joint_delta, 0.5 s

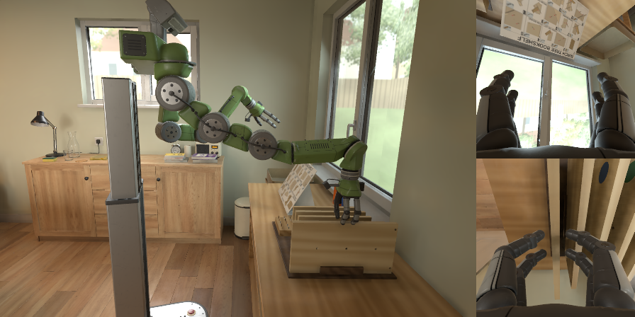R joints 17 50 9 36 39 -116 -53, 657 -370 956, 0 0 -100, 26 97 0, 32, tips 18 -24 147, 18 24 147, -18 24 147, -18 -24 147. L joints 17 -9 81 66 38 -107 -59, 632 343 1243, 75 16 -64, -21 98 0, 126, tips 18 74 147, 18 -74 147, -18 -74 147, -18 74 147. Torso joints 798. Base. Camera 36 -1158 1362, 26 94 -20, 96 -26 1

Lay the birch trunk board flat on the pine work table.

R500528449470459578459501t500500500i500500500m500500500r500500500 Lt500500500r500500500 B500500500
